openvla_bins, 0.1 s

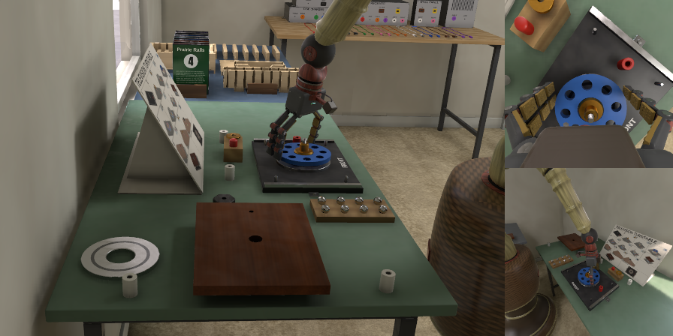R 105 -46 1531, -19 84 51, 72 -24 66, 131. Base. Camera 577, 4 -92 -38

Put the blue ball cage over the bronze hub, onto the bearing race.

128 130 129 128 128 128 236 128 128 128
